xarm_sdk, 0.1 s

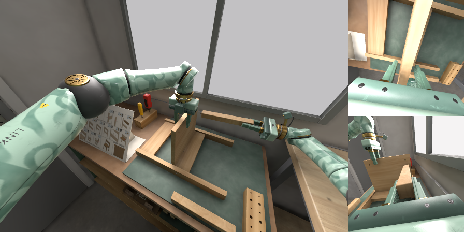R 625 -323 238, 40 91 0, 91 -40 9, 32. L 561 -8 274, -1 0 -100, -41 -91 0, 44. Base. Head 3 36. Camera 158 5 608, 80 5 -59, 6 -100 0
right.set_servo_cartesian([624.7, -323.1, 238.0, 86.9, -84.7, 159.2])
right.set_gripper_position(244)
left.set_servo_cartesian([561.2, -8.3, 273.7, -179.9, 0.5, -24.4])
left.set_gripper_position(336)
base.move(0.0, 0.0, 0.0)
head.move(3.4, 36.4)

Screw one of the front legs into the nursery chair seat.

right.set_servo_cartesian([624.2, -323.1, 238.7, 82.5, -84.7, 163.6])
right.set_gripper_position(166)
left.set_servo_cartesian([560.7, -8.3, 274.4, -180.0, 0.4, -24.5])
left.set_gripper_position(27)
